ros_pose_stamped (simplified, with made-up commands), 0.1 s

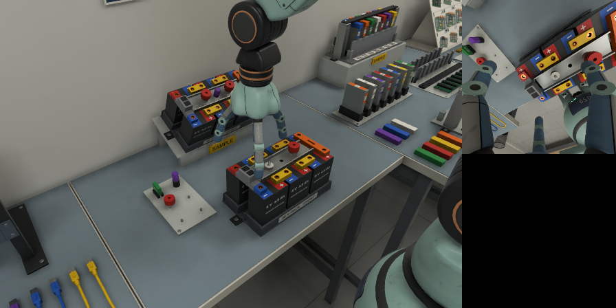R 367 44 172, 0 0 -100, -93 -38 0, 142, tips 0 -82 147, 70 41 147, -71 41 147. Base. Camera -11 444 584, 59 -52 -62, -67 -74 -1
pose: {position: {x: 0.3669, y: 0.0438, z: 0.1720}, orientation: {x: -0.830, y: 0.558, z: 0.001, w: 0.000}}
gripper: {position: 0.1421}
thumb: {thumb_x: 0.0000, thumb_y: -0.0818, thumb_z: 0.1465}
index: {index_x: 0.0704, index_y: 0.0406, index_z: 0.1468}
middle: {middle_x: -0.0705, middle_y: 0.0407, middle_z: 0.1468}
base: {forward: 0.0000, left: 0.0000, turn_left: 0.000}

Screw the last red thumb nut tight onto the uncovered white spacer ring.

pose: {position: {x: 0.3683, y: 0.0452, z: 0.1780}, orientation: {x: -0.840, y: 0.543, z: 0.001, w: 0.000}}
gripper: {position: 0.1249}
thumb: {thumb_x: 0.0000, thumb_y: -0.0688, thumb_z: 0.1465}
index: {index_x: 0.0604, index_y: 0.0346, index_z: 0.1468}
middle: {middle_x: -0.0605, middle_y: 0.0347, middle_z: 0.1468}
